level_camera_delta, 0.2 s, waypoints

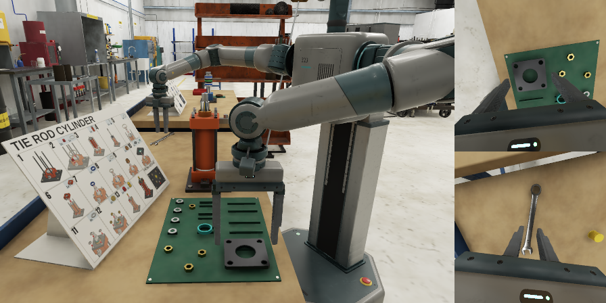R -317 385 1419, 0 100 0, 96 0 -30, 34. L 44 380 539, 0 100 0, -100 0 -3, 109. Base. Camera 430, 0 33 94, 100 -1 0

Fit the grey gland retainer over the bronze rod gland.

R500500500 L500527499 B500500500
